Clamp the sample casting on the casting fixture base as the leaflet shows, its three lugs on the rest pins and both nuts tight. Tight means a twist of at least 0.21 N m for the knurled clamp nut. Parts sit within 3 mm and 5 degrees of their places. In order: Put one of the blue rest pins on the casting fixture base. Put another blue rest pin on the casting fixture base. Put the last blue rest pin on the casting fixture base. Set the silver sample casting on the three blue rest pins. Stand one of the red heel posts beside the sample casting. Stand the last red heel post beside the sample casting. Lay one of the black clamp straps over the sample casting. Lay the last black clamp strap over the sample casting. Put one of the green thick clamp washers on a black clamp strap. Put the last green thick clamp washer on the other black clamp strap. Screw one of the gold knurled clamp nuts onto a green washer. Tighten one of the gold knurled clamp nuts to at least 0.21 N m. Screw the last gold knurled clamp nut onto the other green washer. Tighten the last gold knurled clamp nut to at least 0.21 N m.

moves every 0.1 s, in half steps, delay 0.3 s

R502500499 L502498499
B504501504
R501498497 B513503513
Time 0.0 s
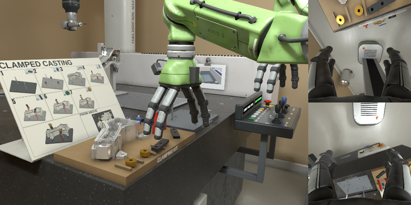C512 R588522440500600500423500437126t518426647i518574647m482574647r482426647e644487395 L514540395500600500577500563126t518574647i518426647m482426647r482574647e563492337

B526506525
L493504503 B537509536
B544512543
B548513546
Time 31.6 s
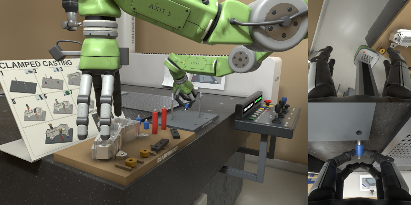C512 R542562571532579552415500552014t518485646i518515646m482506643r482493643e582506490 L476531371500600500500500600126t518574647i518426647m482426647r482574647e551486372

R500496496481500512500
R501496497480500513500
R499496498478500514500m500500499
R501498497476500515500
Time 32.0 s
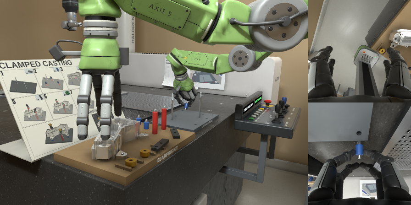C512 R542561570527586544415500552014t518485647i518515646m482507644r482492643e582505491 L476531371500600500500500600126t518574647i518426647m482426647r482574647e551486372

R501500497476500515500
R501502497472500516500
R502500499471500519500
R502502499471500519500
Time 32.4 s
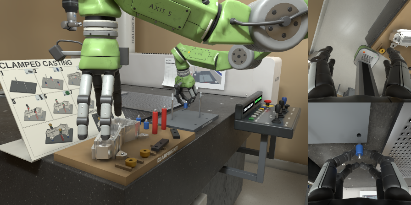C512 R541561570518594529415500552015t518485647i518515646m482507643r482492643e583503496 L476531371500600500500500600126t518574647i518426647m482426647r482574647e551486372

R503502501471500519500
R504500498481500512500
hold
hold
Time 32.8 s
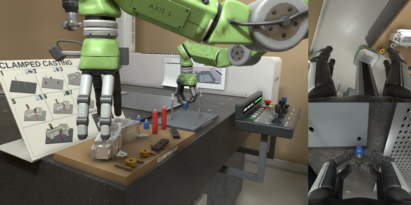C512 R540562569505600508415500552015t518485647i518515646m482507643r482492643e584500502 L476531371500600500500500600126t518574647i518426647m482426647r482574647e551486372

hold
R503496501t500511495i500485494m500493497r500507497
R503492503t500519491i500475487m500483491r500517491
R503484503t500522489i500469484m500479488r500521488
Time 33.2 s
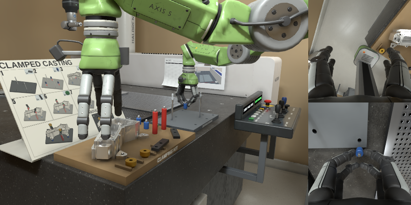C512 R541563569500600500415500552015t518485647i518515646m482507643r482492643e585498505 L476530371500600500500500600126t518574647i518426647m482426647r482574647e551486372

R503476501t500522489i500469483m500479488r500521488
R502478499t500522489
R501482497i500469484
hold
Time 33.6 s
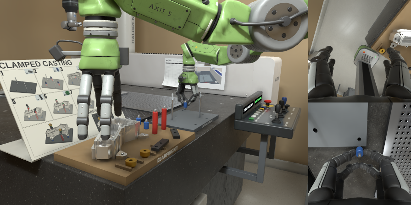C512 R541561570500600500415500552013t518486646i518515646m482504642r482494642e585498506 L476531371500600500500500600126t518574647i518426647m482426647r482574647e551486372

hold
hold
hold
R510492487500498500500
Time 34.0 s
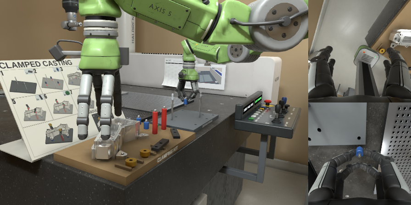C512 R541558570499600500415500552012t518486646i518515646m482504642r482494642e585497506 L476531371500600500500500600126t518574647i518426647m482426647r482574647e552486372

R518488472502494499500
R531492451504484498500
R540494432505476498500
R545498424505472498500
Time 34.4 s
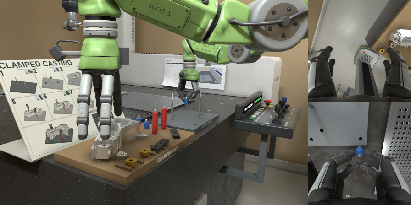C512 R542557568500600500414500551012t518486646i518515646m482504642r482494642e585498505 L476531371500600500500500600126t518574647i518426647m482426647r482574647e551486372

R545500424505470496500
R540504437503476497500
R530506454501484497500
R518508470501490497500
